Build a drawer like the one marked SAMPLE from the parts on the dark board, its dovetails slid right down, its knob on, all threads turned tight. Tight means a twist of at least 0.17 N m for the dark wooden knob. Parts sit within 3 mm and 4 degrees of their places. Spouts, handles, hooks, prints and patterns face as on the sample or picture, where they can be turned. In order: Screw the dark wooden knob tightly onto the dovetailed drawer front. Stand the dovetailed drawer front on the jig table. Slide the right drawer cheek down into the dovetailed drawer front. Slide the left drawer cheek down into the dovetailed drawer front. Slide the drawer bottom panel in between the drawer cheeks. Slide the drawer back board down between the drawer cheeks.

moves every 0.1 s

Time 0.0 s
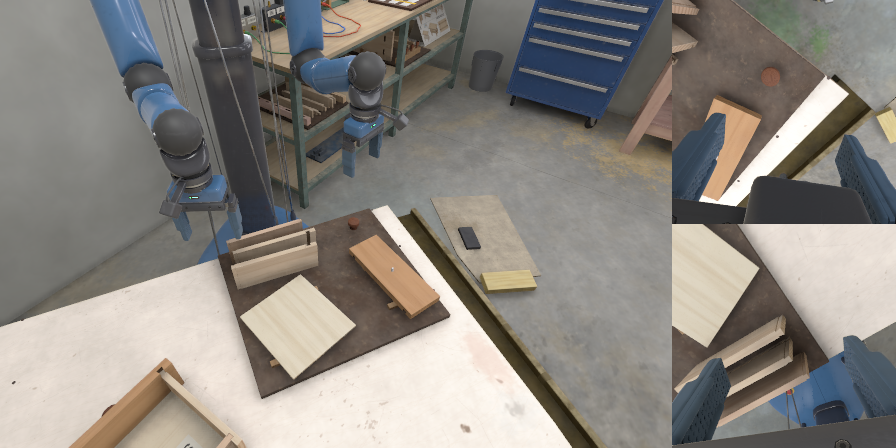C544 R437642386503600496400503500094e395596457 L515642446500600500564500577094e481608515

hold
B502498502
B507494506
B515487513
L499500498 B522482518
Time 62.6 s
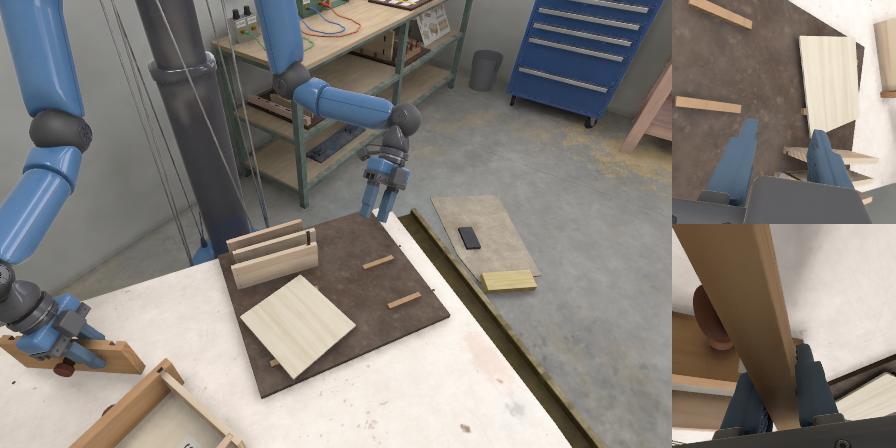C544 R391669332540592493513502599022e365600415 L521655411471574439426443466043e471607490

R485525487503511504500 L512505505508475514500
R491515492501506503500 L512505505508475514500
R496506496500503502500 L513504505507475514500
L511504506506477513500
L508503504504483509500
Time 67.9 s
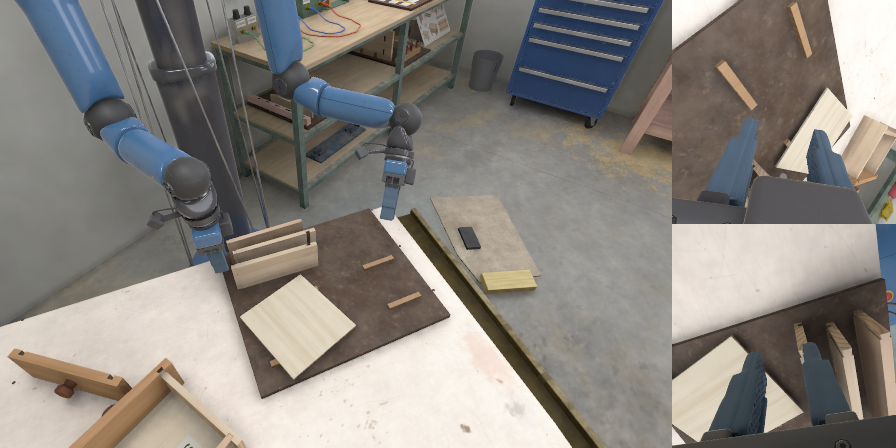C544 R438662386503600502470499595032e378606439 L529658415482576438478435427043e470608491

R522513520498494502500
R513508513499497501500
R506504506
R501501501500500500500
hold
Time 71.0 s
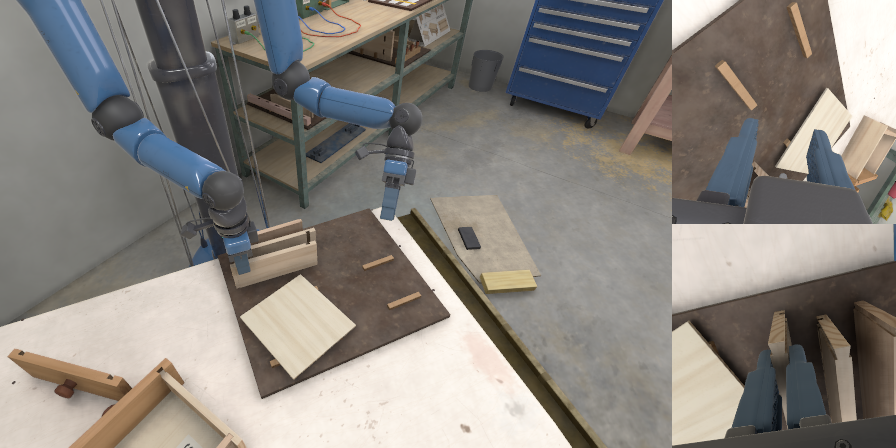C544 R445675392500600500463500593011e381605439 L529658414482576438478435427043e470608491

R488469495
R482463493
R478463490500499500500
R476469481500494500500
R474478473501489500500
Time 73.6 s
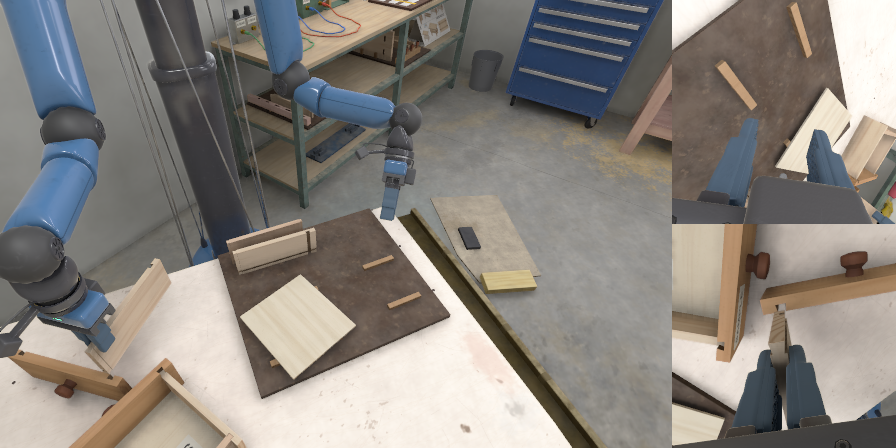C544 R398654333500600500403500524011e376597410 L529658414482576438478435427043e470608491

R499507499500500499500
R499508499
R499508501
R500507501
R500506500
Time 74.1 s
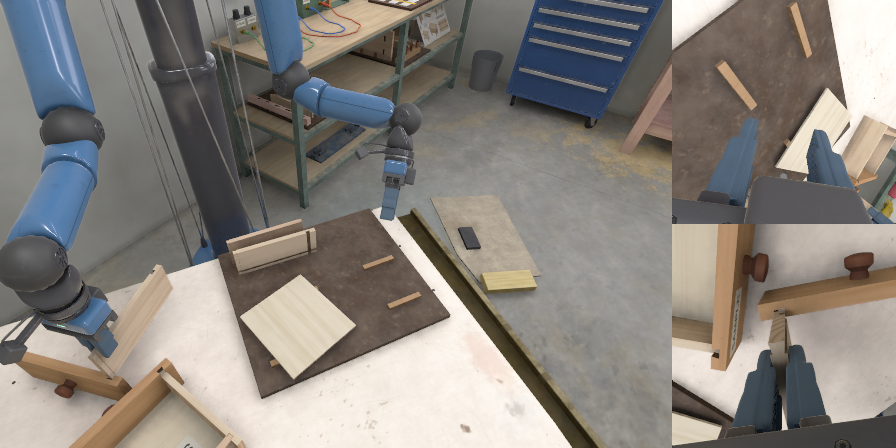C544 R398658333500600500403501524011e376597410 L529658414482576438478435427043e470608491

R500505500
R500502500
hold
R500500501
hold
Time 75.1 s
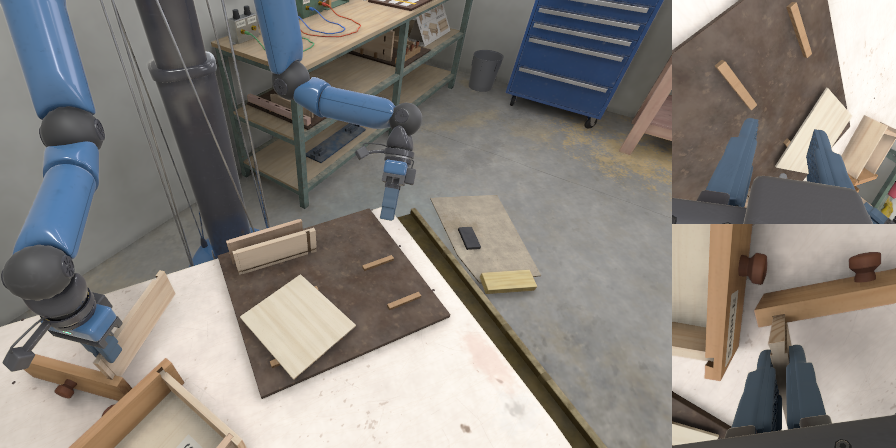C544 R398663332500600500403500524011e376596409 L529658414482576438478435427043e470608491

R500517500
R500518500501500500500
R500517500
R500514500
R500513501
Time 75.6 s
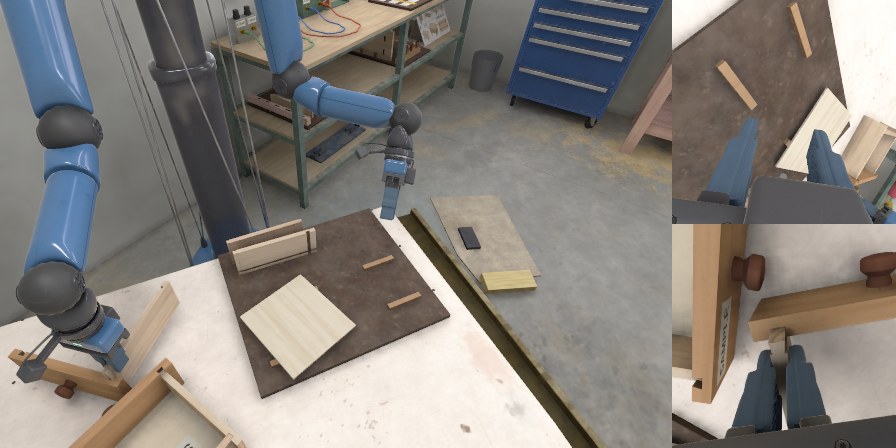C544 R398671332500600499403500524011e376595407 L529658415482576438478435427043e470607491

R499517502
R499518502
R500516501
hold
hold
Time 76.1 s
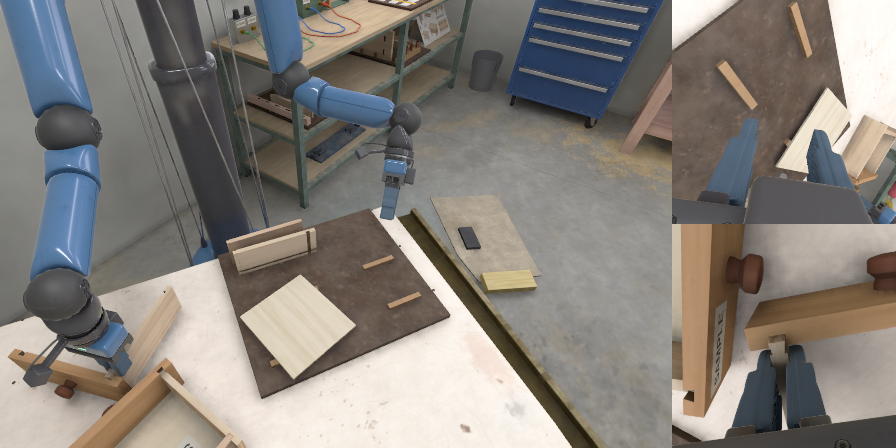C544 R398675332500600499403500525011e377594406 L529658415482576438478435427043e470607491

hold
R499508502
R499510502
R500514502
R500517502
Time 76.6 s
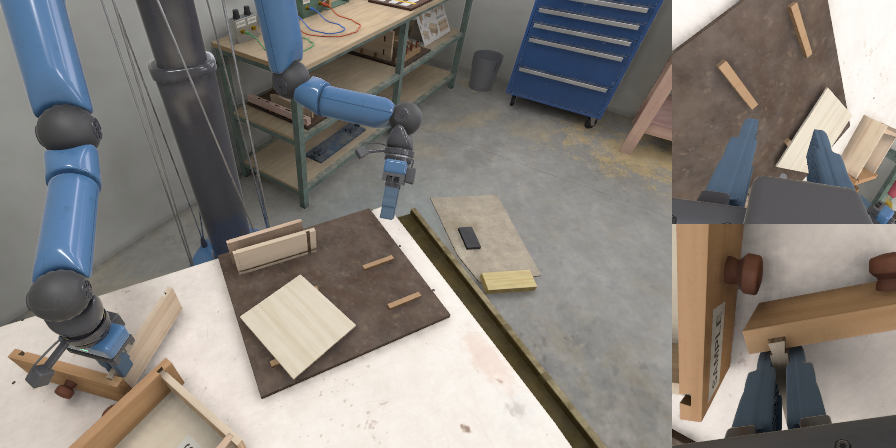C544 R398677332500600499403500524011e377594406 L529658415482576438478435427043e470607491

R500518502
R500518502
R500516502
R500513502
hold
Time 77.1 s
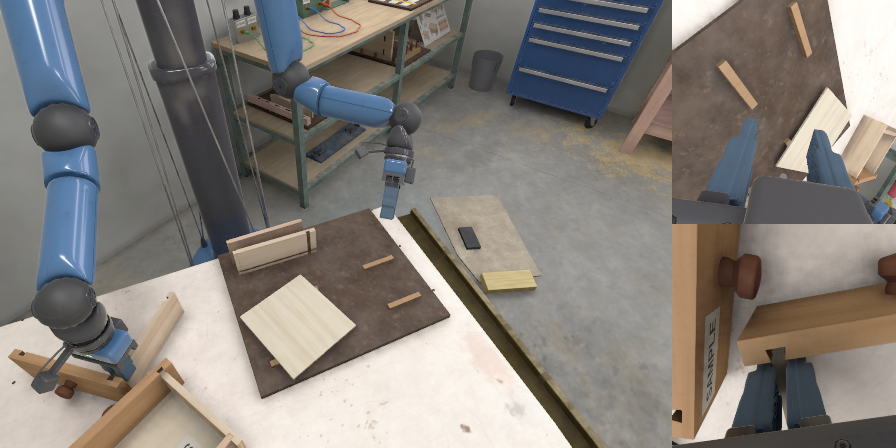C544 R398680332500600499403500524011e377592403 L529658415482576438478435427043e470607491

hold
hold
R500506502
R500501501500500500521
R500500501
hold
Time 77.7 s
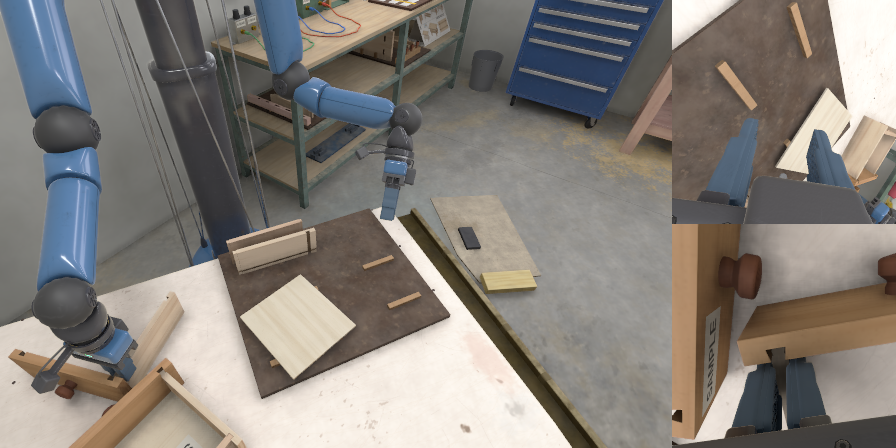C544 R398680332500600499403500524011e377593404 L529658414482576438478435427043e470608491

hold
hold
hold
R500499500
R500495500
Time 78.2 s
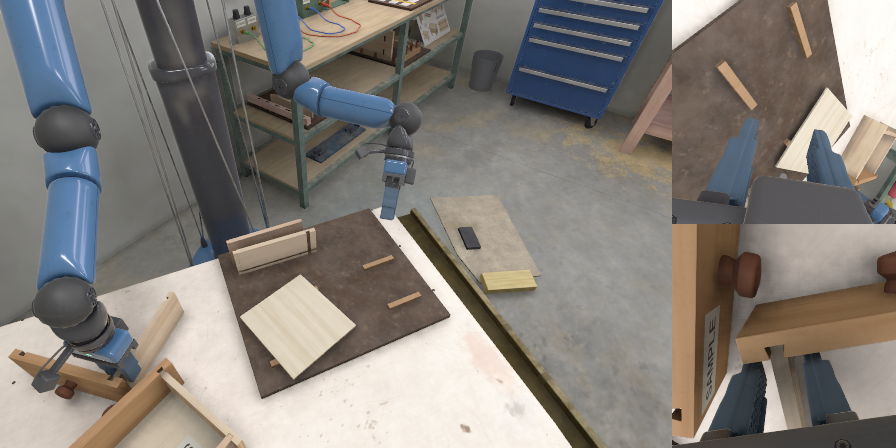C544 R398680332500600499403500524032e377593404 L529658415482576438478435427043e470608491

R500488500
R501479502500503500500
R503474505500507500500
R507479511500517500500
R510488517501527500500
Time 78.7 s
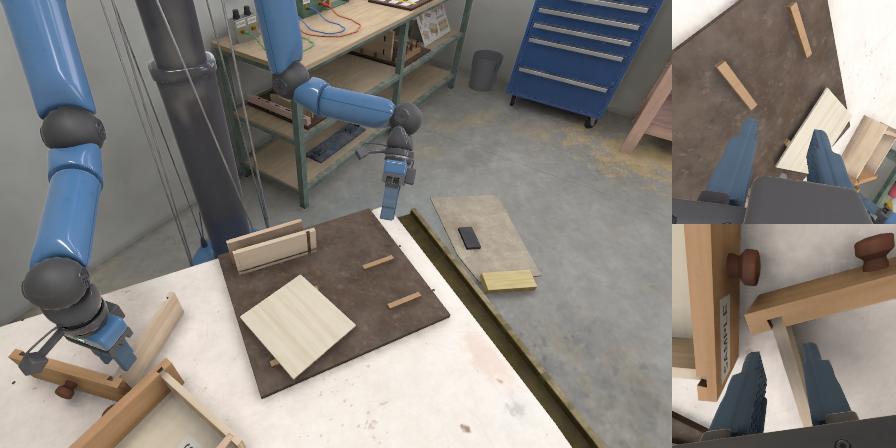C544 R399670334500600499407501537032e376597410 L529658415482576438478435427043e470608491

R513495522501533500500
R515498523500537500500
R516500524500539500500
R515500524500539499500
R514499523501538499500
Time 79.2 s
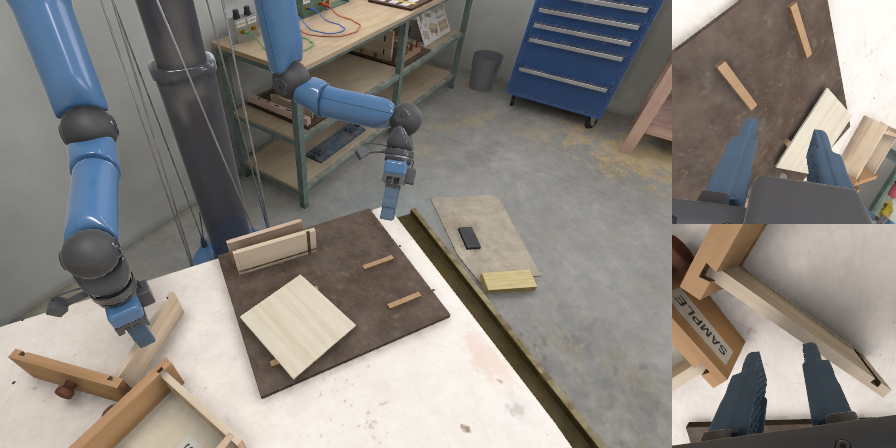C544 R407668347500600499453501588032e377601421 L529658415482576438478435427043e470608491

R515499523501538500500
R515499523500539500500
R515500523500538500500
R515499523501538500500
R515499523501538499500
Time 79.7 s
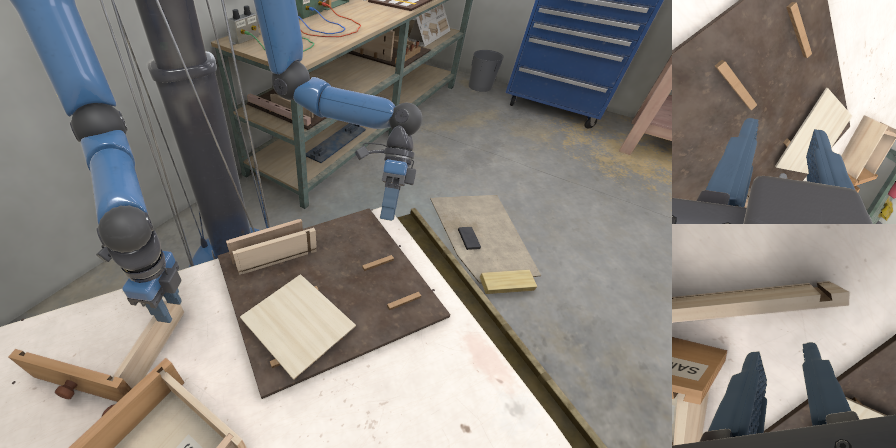C544 R416668360500600500523500597032e376604429 L529658415482576438478435427043e470608491

R514500523500538499500
R514500523500538500500
R514499523501537500500
R515499522501537500500
R515499522500537500500
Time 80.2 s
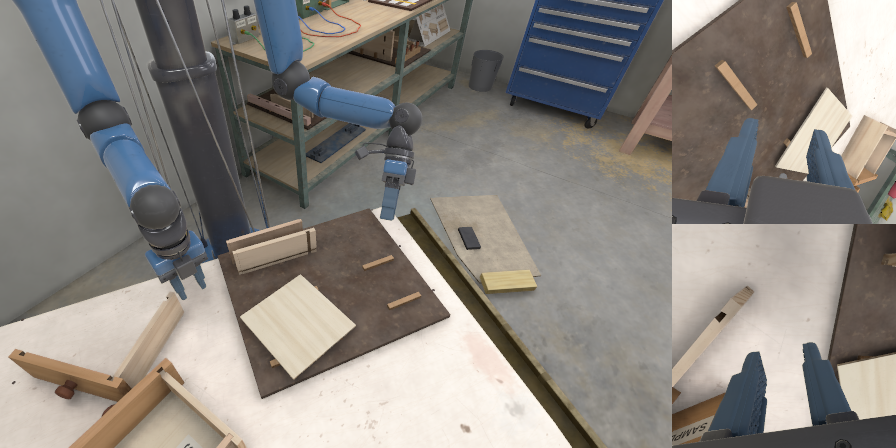C544 R424667372500600500582500558032e376606436 L529658415482576438478435427043e470608491

R514499523500537500500
R514499523501537499500
R514500522501537499500
R514499522500537500500
R514499522500537500500
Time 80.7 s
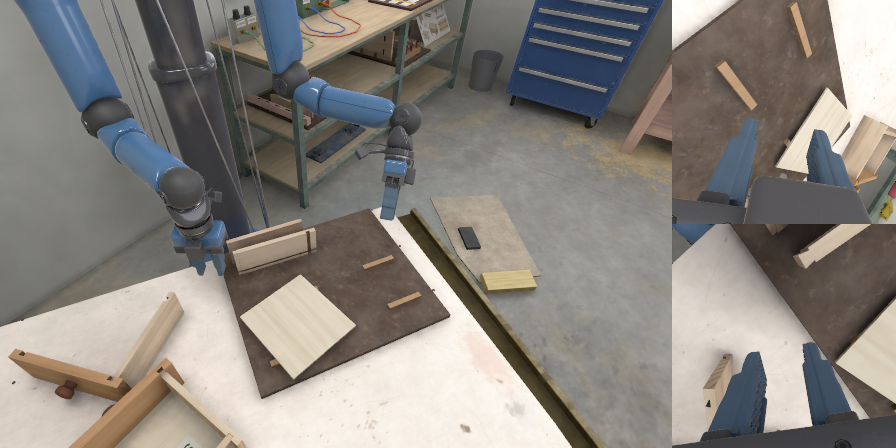C544 R432667385500600500600500491032e375607441 L529658415482576438478435427043e470608491

R514499522501536500500
R514499522501536500500
R514499522500537500500
R514499522500537500500
R514499521500535500500
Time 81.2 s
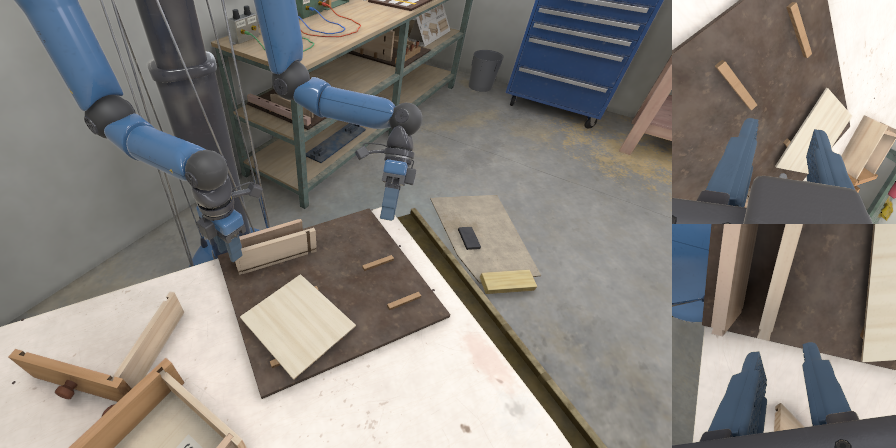C544 R440667397500600500571500429032e375607444 L529658415482576438478435427043e470608491

R512500519500532499500
R509500514500524499500
R506499509501516500500
R503499504501508500500
hold
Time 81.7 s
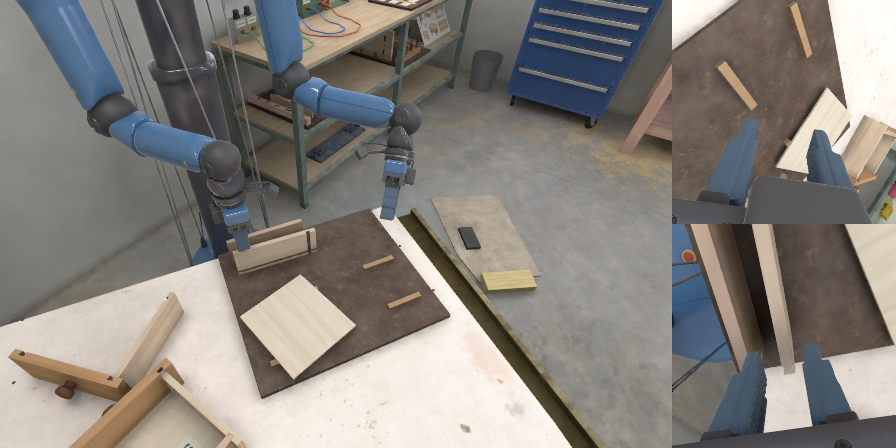C544 R444666404500600500538500408032e375607445 L529658415482576438478435427043e470608491

hold
R500500500
hold
R500503500
R500506500
R500512500499500500500
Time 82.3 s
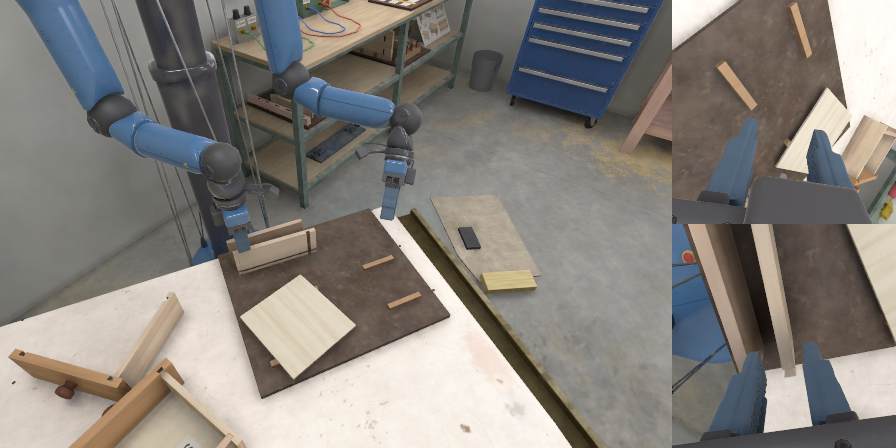C544 R444668404500600500538500408032e375607445 L529658415482576438478435427043e470608491

R500517500
R500518500
R500516500
R500511500
R500506500
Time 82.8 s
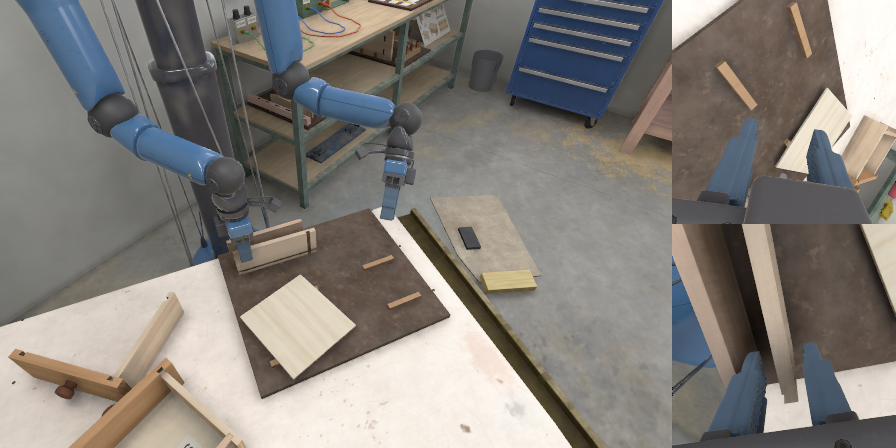C544 R444676404500600500538500408032e376607445 L529658415482576438478435427043e470608491

R500503500
hold
hold
R500499500500500500468
hold
hold
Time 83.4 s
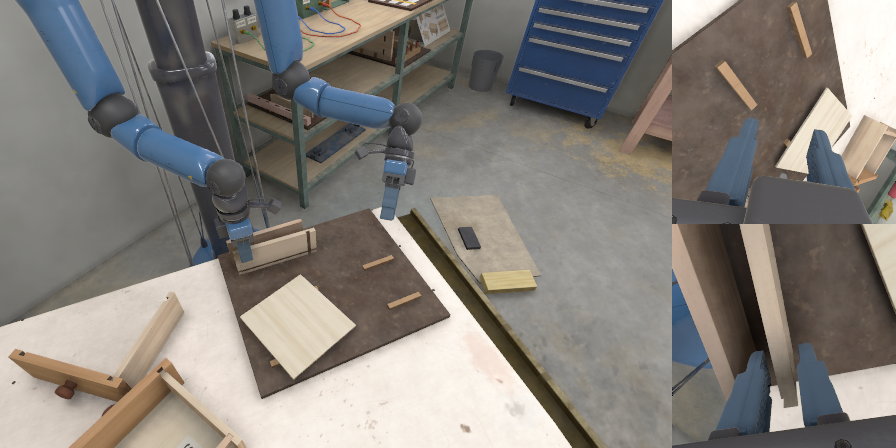C544 R444677404500600500538500408018e376607445 L529658415482576438478435427043e470608491

hold
hold
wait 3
R499496500
R498490499
R493479497
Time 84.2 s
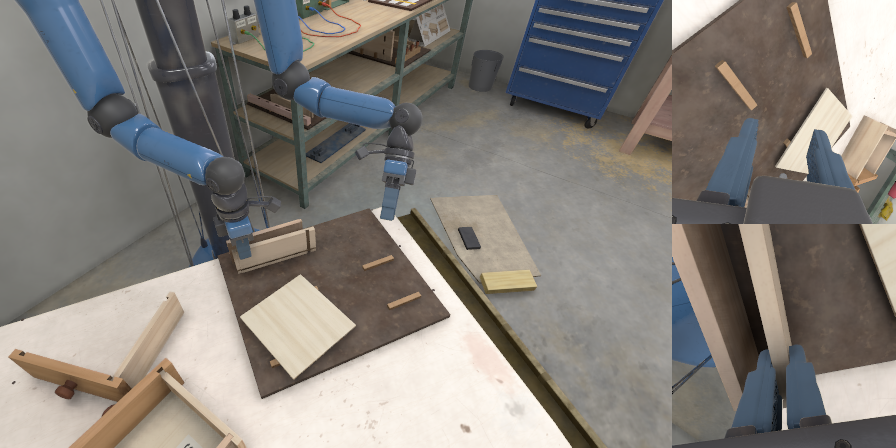C544 R444675403500600499538499408011e376607445 L529658414482576438478435427043e470608491

R487468495
R482462492
R478462488500499500500
R476470480500495500500
R475480471500492500500
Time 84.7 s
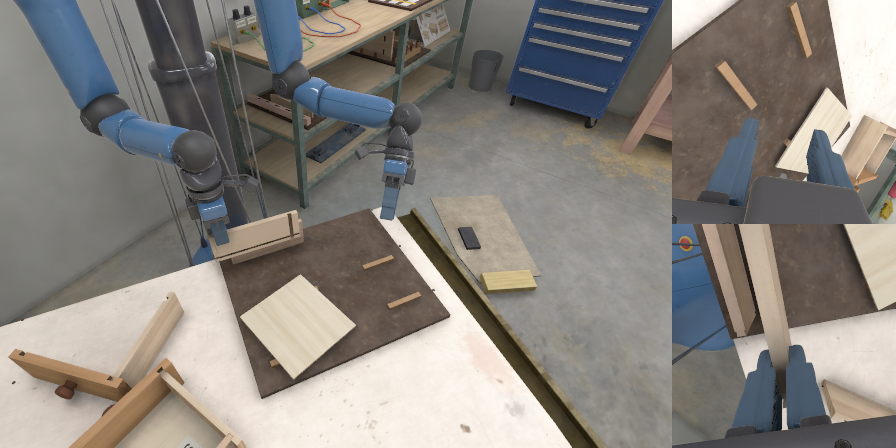C544 R433657397501600499541499409011e371608447 L529658415482576438478435427043e470608491

R474490462500489500500
R472497457500487501500
R469499457500486501500
R466499460500486500500
R464499462500486499500
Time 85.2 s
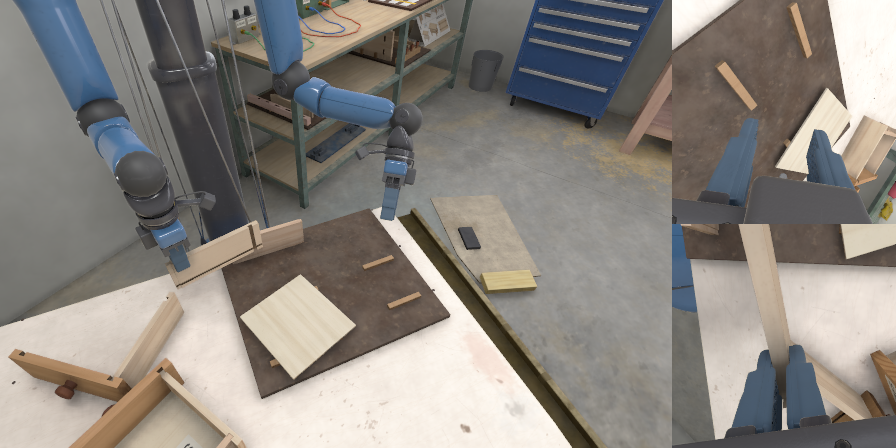C544 R417655375500600500562500422011e372607440 L529658414482576438478435427043e470608491

R462499464499486500500
R459499467499486500500
R457498469500486500500
R456498472500487500500
R454498474500487500500
